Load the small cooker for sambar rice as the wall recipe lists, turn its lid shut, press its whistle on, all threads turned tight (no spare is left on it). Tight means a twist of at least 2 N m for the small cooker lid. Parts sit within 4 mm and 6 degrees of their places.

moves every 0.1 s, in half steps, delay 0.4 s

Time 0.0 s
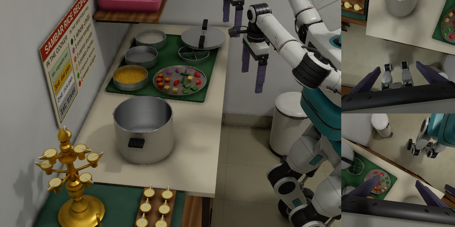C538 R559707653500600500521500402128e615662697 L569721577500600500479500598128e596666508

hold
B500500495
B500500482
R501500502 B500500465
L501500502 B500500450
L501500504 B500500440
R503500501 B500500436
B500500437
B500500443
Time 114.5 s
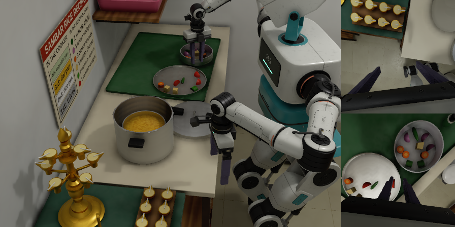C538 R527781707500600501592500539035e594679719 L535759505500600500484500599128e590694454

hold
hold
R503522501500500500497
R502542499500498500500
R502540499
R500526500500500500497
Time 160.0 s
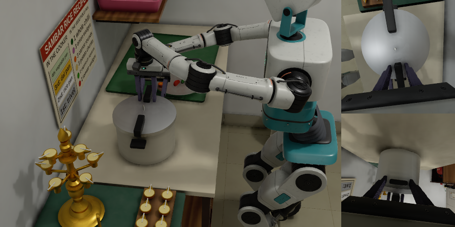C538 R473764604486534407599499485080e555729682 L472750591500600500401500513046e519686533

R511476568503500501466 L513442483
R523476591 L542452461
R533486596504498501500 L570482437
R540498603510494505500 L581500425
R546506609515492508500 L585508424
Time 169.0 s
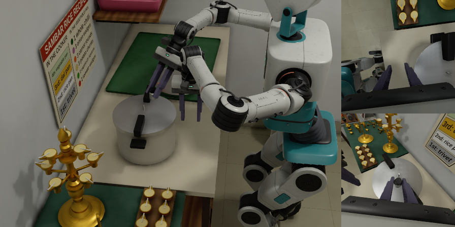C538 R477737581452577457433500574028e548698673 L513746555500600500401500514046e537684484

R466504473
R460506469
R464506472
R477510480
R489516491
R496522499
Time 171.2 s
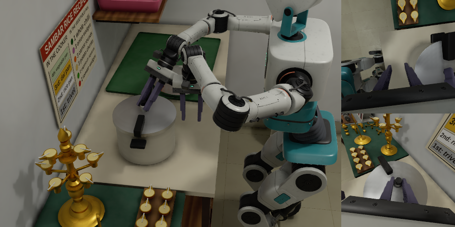C538 R468746573450574455433500574028e545704664 L514746555500600500401500513046e537684484

R500494500
hold
R500492500
hold
hold
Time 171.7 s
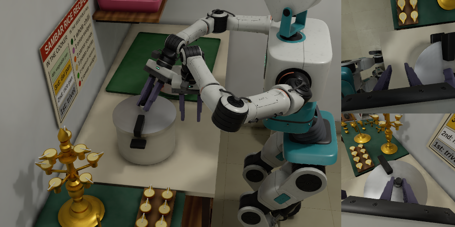C538 R468746573452576457433500574028e545703662 L513746555500600500401500513046e537684484

R498496501500500500518
R498498501500500500520
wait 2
R500502500
R503502501
R508482506
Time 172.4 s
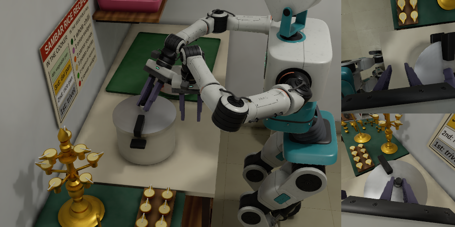C538 R468746573453577457433500574028e545702662 L513746555500600500401500513046e537684484

R512456511
R515440514
R521434519
R538448532
R553466548
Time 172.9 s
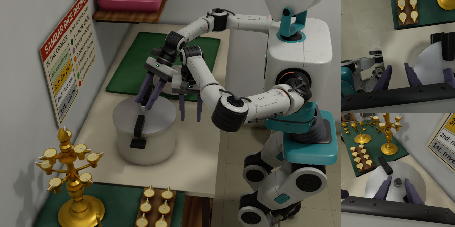C538 R468742574452577457433500574048e545701663 L513746555500600500401500514046e537684484

R560480556
R562490556e530490572
R550496543e527492557
R533498529
R515500514
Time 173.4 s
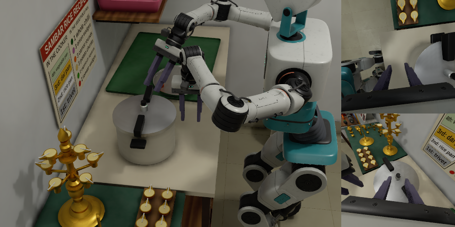C538 R478728583452576457433500574048e548694673 L513746555500600500401500513046e537684484

R505500503
hold
hold
hold
hold
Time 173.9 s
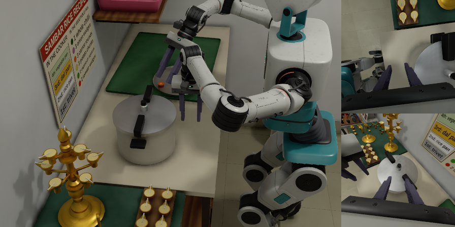C538 R488727592452576457433500574048e554693686 L513746555500600500401500513046e537684484

hold
hold
hold
hold
hold
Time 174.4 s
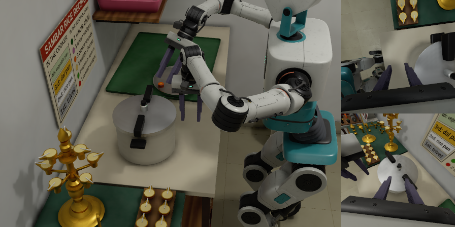C538 R488727592453577457433500574048e554692686 L513746555500600500401500513046e537684484

hold
hold
hold
hold
hold
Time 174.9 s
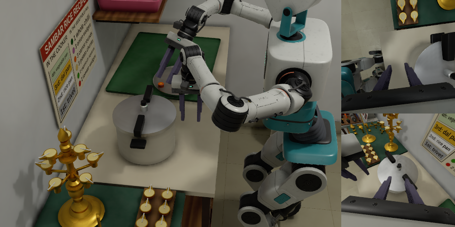C538 R488727592453577457433500574048e554692686 L513746555500600500401500513046e537684484

done
